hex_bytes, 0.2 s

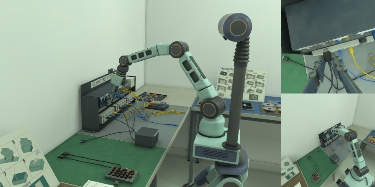R -184 533 1741, -36 93 12, 32 0 95, 20. Base. Camera 1536, 0 27 96, 100 -2 0

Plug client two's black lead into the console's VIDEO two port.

83E7FA819800800800FFF800800800
